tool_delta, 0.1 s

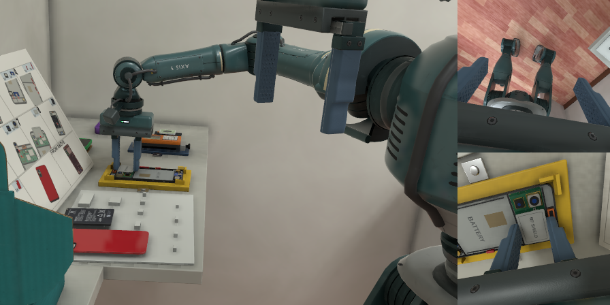R -202 390 1043, 0 100 0, -100 0 -2, 33. L 73 99 468, 0 100 0, -45 0 90, 110. Camera 421, 2 31 95, 100 -8 0

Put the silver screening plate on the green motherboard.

R501500500500500500515 L500500500
